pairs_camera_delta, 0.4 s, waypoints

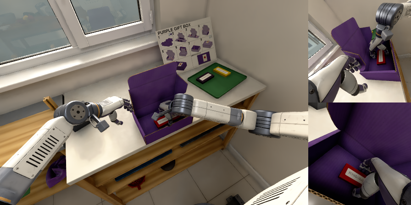R 62 82 708, 9 68 72, -41 -64 65, 58, tips 15 10 124, 21 83 125, 4 83 125, -13 84 122, -27 86 109. L -123 57 596, 27 51 81, -51 79 -33, 50, tips 16 -14 124, 21 -79 125, 4 -79 125, -12 -80 122, -28 -82 109. Base. Camera 1440, -9 -69 -72

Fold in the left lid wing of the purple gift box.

R: position x=+2 y=+5 z=+6 rotation rx=-0.3 ry=+0.4 rz=-0.1 grip=-3 thumb thumb_x=+2 thumb_y=+5 thumb_z=+0 index index_x=-1 index_y=+1 index_z=-1 middle middle_x=+0 middle_y=+4 middle_z=+1 ring ring_x=+0 ring_y=+0 ring_z=+0 little little_x=-1 little_y=+1 little_z=+0 | L: position x=+19 y=-4 z=+1 rotation rx=+0.6 ry=-5.8 rz=-5.4 grip=+1 thumb thumb_x=+0 thumb_y=+0 thumb_z=+0 index index_x=+0 index_y=-2 index_z=+0 middle middle_x=+0 middle_y=+0 middle_z=+0 ring ring_x=+0 ring_y=+0 ring_z=+0 little little_x=+0 little_y=+0 little_z=-1 | base forward=+0 left=+0 turn_left=+0.0
